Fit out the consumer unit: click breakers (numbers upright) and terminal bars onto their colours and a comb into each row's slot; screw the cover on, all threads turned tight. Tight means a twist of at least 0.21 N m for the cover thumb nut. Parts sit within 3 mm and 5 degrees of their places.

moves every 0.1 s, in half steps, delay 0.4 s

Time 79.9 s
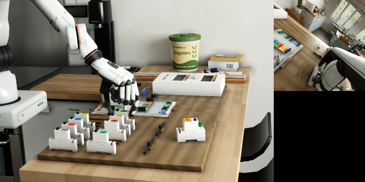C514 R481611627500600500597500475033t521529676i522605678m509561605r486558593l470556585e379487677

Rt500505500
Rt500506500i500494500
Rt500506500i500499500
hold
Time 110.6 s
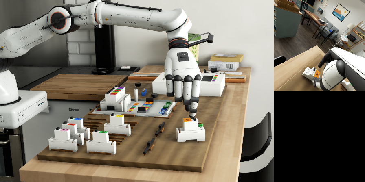C514 R538602596500600500505500400027t521533677i521601678m509562605r486557594l470556584e433535665

hold
R496498501
hold
R497498503
hold
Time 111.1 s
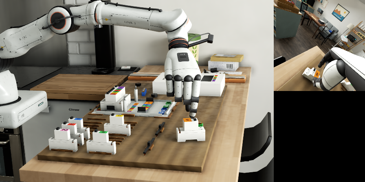C514 R538602596500600500506500400027t521533677i521601678m509562605r486557594l470556584e433535665

hold
R497518497
R497538494
R499546496
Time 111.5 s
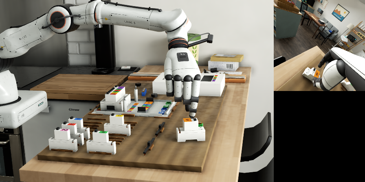C514 R537602596501600500506500400027t521533677i521601678m509562605r486557594l470556584e433534665

R499534499
R497516500
hold
R499498501
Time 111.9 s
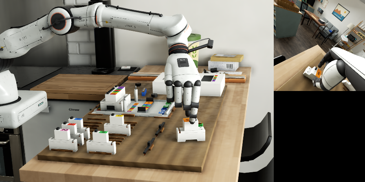C514 R537607596500600500506500400027t521533677i521601678m509562605r486557594l470556584e433535665

Rt500502500i500496500
Rt500505500i500494500
Ri500494500
Rt500504500i500494500
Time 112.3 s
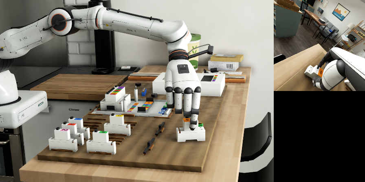C514 R537611595500600500506500400027t521533677i521601678m509562605r486557594l470556584e434536664

Rt500504500i500493500
Ri500499499
Rt500504500
Rt500507498i501490497m500500499r500500498l500500499
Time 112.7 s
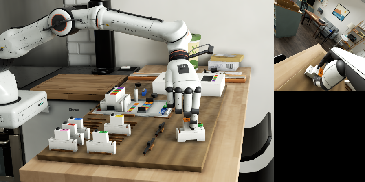C514 R538611596501600500506500400020t522537677i521596679m509562605r486557594l470556584e434536664

Rt501514496i503480495m500500495r500500496l501500496
R497498500t502520494i504473493r500500496
Rt502521494i504476493m500500495r500500496l501501496
Rt502522494i503478494m500500495r500500496l501501496
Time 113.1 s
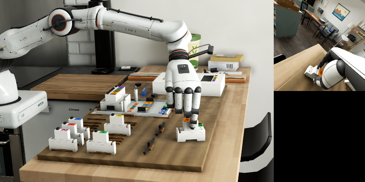C514 R538611596501600500506500400016t522541677i522594678m509562605r486557594l470556584e434536664

Rr500501496
Rm500500496r500501496l500501497
Rm500500496r500501496l500501497
R497496500
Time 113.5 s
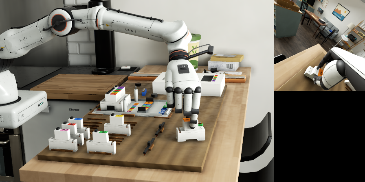C514 R538611595500600500506500400015t522540676i523590678m509562600r486557589l470556580e434536664

R497484500m500500496r500501496l500501497
R497468503
R492452515501488499500m500501497r500501497l500501498
R489448532500474500500m500502498r499502498
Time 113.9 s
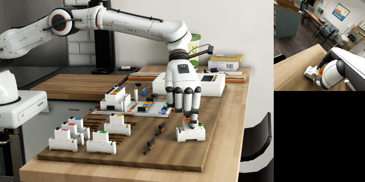C514 R538611596500600500506500400015t522540676i522590678m510562594r486558584l470558575e434536664

R484462547500462500500
R480484559500454500500
R476496565501450499500r500502499
R474496575501442499500
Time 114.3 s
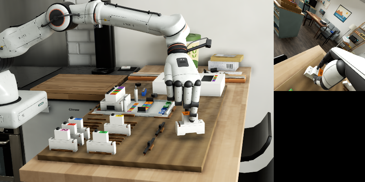C514 R537604598501600500512500401016t522540676i522590678m510563590r486558580l469559573e432532665

R474496581501436499500
R474498584501434499500
R474498578501438499500
R476496568501444499500
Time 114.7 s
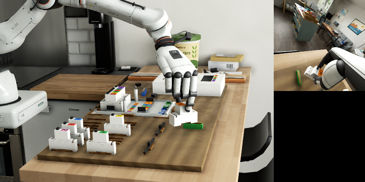C514 R533601611500600500547500412016t522540676i522590678m510564589r486560579l469559573e420513670

R478496558504450499500
R481498553504456499500
R482498552503456500500
R482498552503456500500
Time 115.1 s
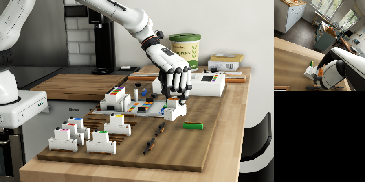C514 R527601630501600499585499448016t522540676i522590678m510564589r486561579l469559572e405499676

R481498553503456500500
R480498556503456500500
R482496557503452500500
R479498563504446502500t503522494
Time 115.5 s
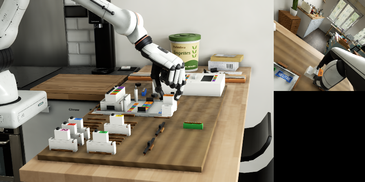C514 R524601641501600499597499475016t522540676i522590678m510564589r486561579l469559572e402497676

R476496571506440500500
R475496577504434499500
R474496578503432500500
R474498578504432502500
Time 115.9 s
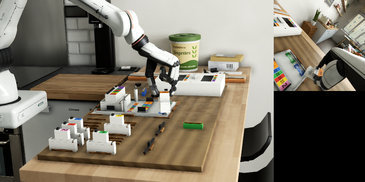C514 R520602653501600499599499510016t522540676i522590678m510564589r486561579l469559572e399495677

R472498579504432502500
R472498577503434503500
R472498579503434503500
R474500572503438503500
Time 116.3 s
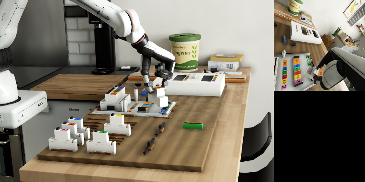C514 R515601670502600499583499556016t522540677i522590678m510564589r486561579l469559572e400495677

R479502560503446503500
R484504542503464503500
R493502520503484503500
hold
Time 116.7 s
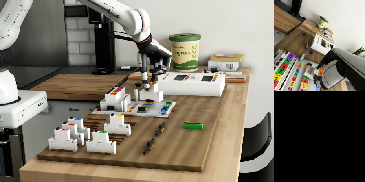C514 R509602689502600499540500592016t522540677i522590678m510564589r486561579l469559572e406499680

hold
R497496500503500500500
R497496500
hold
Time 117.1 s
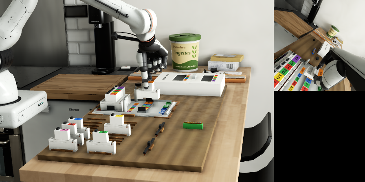C514 R507602694501600500524500597016t522540677i522590678m510564589r486561579l469559572e409501681

R497502503
R498508510
R498514510500502497500
R497518506
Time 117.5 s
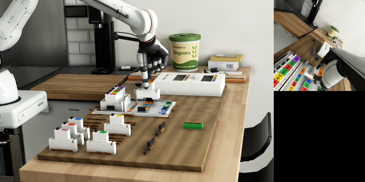C514 R507602694501600501524499597016t522540677i522590678m510564589r486561579l469559572e410501681

R496520501
R497520500
R499516499
hold
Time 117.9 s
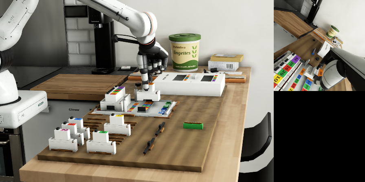C514 R507606696502600501525498597016t522540677i522590678m510564589r486561579l469559572e410501681

hold
hold
R497506500t503527492i503476492
R497514500t504531489i504471489
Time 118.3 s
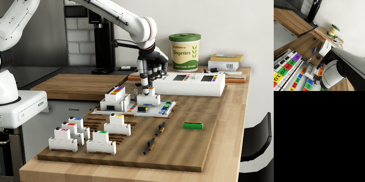C514 R507609696502600501525498597016t522539677i522590678m510564589r486561579l469559572e411502681

R497522500t504532489i505470489
R497528500
R496534501t502531490i505469488
R496540501
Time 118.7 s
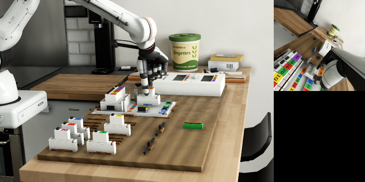C514 R507609696502600501525498597016t522540676i521590678m510564589r486561579l469559572e411502681

hold
R496538498
R496538498
hold
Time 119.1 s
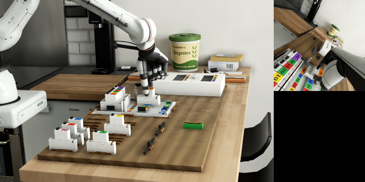C514 R507610696503600502525498597016t522539676i522588677m510564589r486561579l469559572e412503681

R496536498
R496524498
R496510498
R496500498
R496490498
R496490498
R496490498
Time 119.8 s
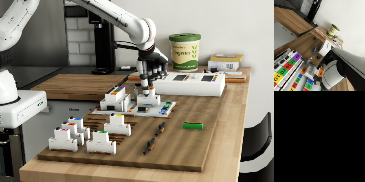C514 R507610696503600501525498597017t522538676i522588677m510564589r486561579l469559572e412503681

hold
hold
R497492500t502525493i504477492
Rt500508498i501492498
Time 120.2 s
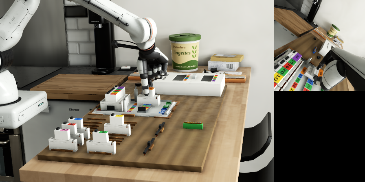C514 R507610696502600501525498597017t522538676i522588677m510564589r486561579l469559572e411503681

Rt500499500i500501500
Rt500499500i500501500
Rt500499500i500501500
Rt500498500i500502500
Rt500498500
Ri500502500
R499494499t500498500i500504500m500498504r500498503l501498503
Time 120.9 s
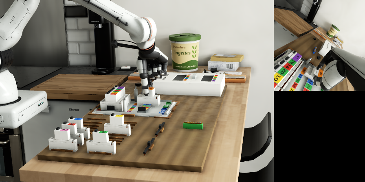C514 R507609696502600502525498597020t522536676i522591678m510564589r486561579l469559572e411502681

R497468497t500494500i500510500m500497506r500499505l501496504
R493444493500502500500t500494500i500511500m499498511r500495507l501498507
R472450463500518500500m499499510r500498508l500499505
R451470431500534500500m499501509r500500506l501500503
R436488412501544501500r500501505l501500502
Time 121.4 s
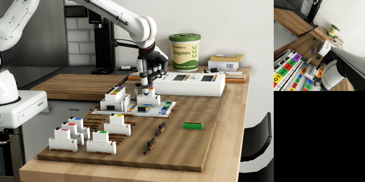C514 R507608696502600501525498597024t522534676i522595678m510563592r486560581l469558574e410501681

R432498405501548501500r500500503l501500502
R429504405499548501500m500500501r500500503l500500502
R429502405499548501500r500499502l500500503
R431502406499548501500
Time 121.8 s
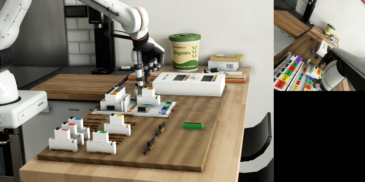C514 R502599689502600501537498593033t521528676i522605678m509561603r486557589l469556580e401496680

R432504405499548501500
R432504405497548503500l501500501
R431504403497548503500
R431504403497550503500
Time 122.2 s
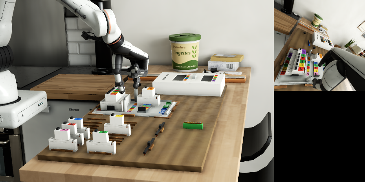C514 R487599668502600502569497572034t522528676i522605678m509562605r486558593l469556582e384488679

R432504405497548503500
R432502405497548503500
R432502405497550503500
R435504408497548503500
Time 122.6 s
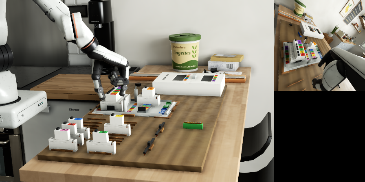C514 R472601647502600501591497542034t522528676i522605678m509562605r486557594l470556584e372485681

R436504409497546503500
R450502427497536503500
R461502446497526503500
R480502472497514503500
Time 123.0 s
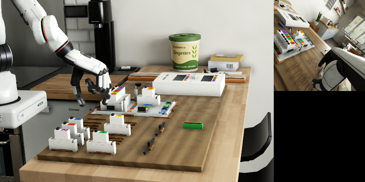C514 R457601626502600501600498505034t522528676i522605678m509562605r486557594l470556584e365484683

R495500491
hold
hold
hold
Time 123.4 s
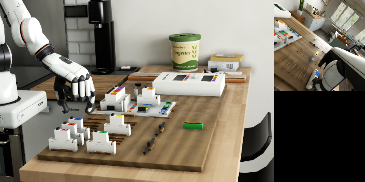C514 R445602610502600501597498477034t522528676i522605678m509562605r486557594l470556584e362483684

hold
R500518500
R499536501
R499542501
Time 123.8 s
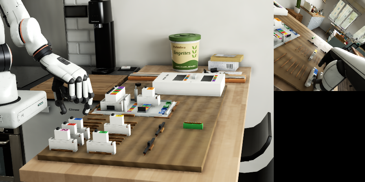C514 R444602609501600500597499475034t522528676i522605678m509562605r486557594l470556584e362483684

R500534500
R499520501
hold
hold
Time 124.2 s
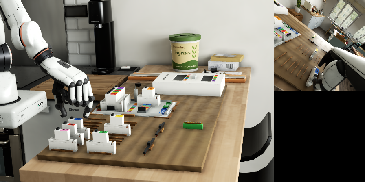C514 R444606609501600500597499475034t522528676i522605678m509562605r486557594l470556584e364484682

Rt500503500i500498500
Rt500505500i500495500
hold
Rt500504500i500495500
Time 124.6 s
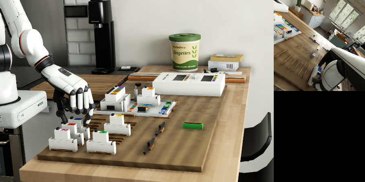C514 R444611609501600500597499475034t522528676i522605678m509562605r486557594l470556584e365484679

Rt499503500i499495500
Rt499503500
Rt500503500i499500500
Rt501500500i500498500
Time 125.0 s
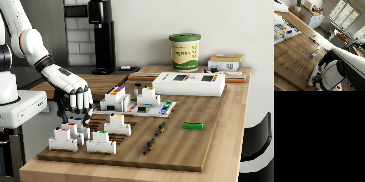C514 R444611609501600500597499475028t522532676i522601678m509562605r486557594l470556584e365484679

Rt501508499i501490498m500500498r500501498l500500499
Rt501516496i502481495m500500495r500500496l500500496
Rt501522495i503477494r500500496l501500496
Rm500500495r500500496l501501496
